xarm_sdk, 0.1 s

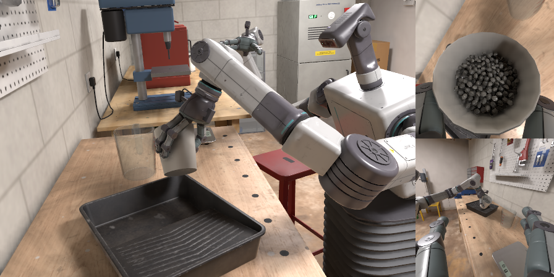R 464 -340 319, 44 90 -7, 90 -43 13, 126, tips 0 -75 146, 12 74 147, -12 74 147. L 724 161 150, 52 4 -85, -66 -62 -42, 78, tips 0 49 145, 12 -46 147, -12 -46 147. Camera 732 981 477, -10 -93 -34, -99 12 -6
right.set_servo_cartesian([463.9, -340.0, 319.4, 118.5, -81.5, 125.9])
right.set_gripper_position(850)
right.move_thumb(0.0, -74.9, 145.6)
right.move_index(11.5, 73.6, 146.7)
right.move_middle(-11.5, 73.6, 146.7)
left.set_servo_cartesian([723.9, 160.7, 150.1, -153.6, -17.3, -54.9])
left.set_gripper_position(529)
left.move_thumb(0.0, 49.3, 145.3)
left.move_index(11.5, -46.4, 146.7)
left.move_middle(-11.5, -46.1, 146.7)

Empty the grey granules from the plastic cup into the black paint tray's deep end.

right.set_servo_cartesian([463.7, -340.2, 319.4, 118.3, -81.5, 126.0])
left.set_servo_cartesian([746.8, 207.3, 152.7, -149.5, -10.9, -54.4])
left.set_gripper_position(430)
left.move_thumb(0.0, 33.4, 144.4)
left.move_index(11.5, -34.3, 145.8)
left.move_middle(-11.5, -34.0, 145.8)
